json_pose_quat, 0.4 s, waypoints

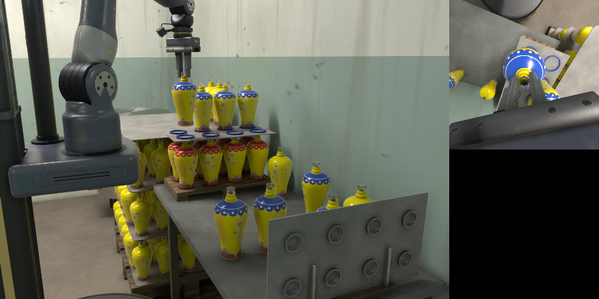R 379 251 447, 0 -1 -100, -61 79 0, 20. Base. Camera 25 -1059 504, 35 91 -23, 93 -36 -1
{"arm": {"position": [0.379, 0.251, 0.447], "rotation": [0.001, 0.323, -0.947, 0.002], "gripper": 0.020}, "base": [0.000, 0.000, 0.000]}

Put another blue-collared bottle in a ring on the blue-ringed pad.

{"arm": {"position": [0.381, 0.346, 0.441], "rotation": [0.001, 0.396, -0.918, 0.003], "gripper": 0.000}}
